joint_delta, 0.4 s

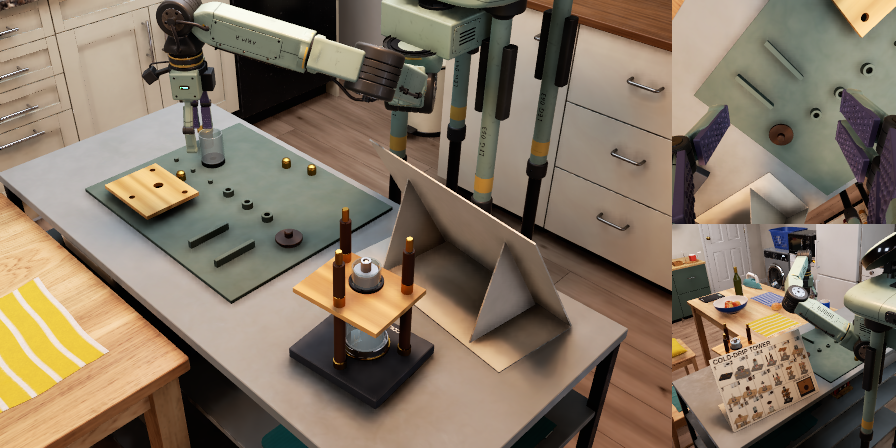R joints -35 118 78 83 62 104 -9, 728 -113 1064, -1 1 -100, -72 -70 0, 86. Torso joints 613. Base. Camera 1470 1071 1828, -56 -59 -58, -72 69 -1

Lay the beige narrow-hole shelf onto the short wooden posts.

R628476545476531467255500 B500500500
